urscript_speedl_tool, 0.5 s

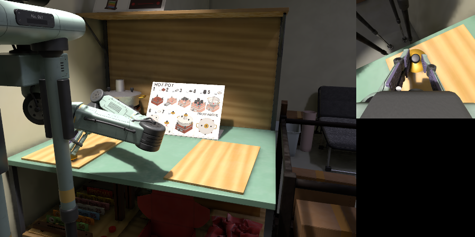R -443 424 1127, -45 77 -46, -71 1 70, 28. Base. Camera 1242, 0 25 97, 100 -1 0

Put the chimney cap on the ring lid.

speedl(in_tool([0.017, 0.008, -0.039, -0.03, 0.00, 0.04]), a=5)
rq_move(233)
set_base([0.000, 0.000, 0.000])
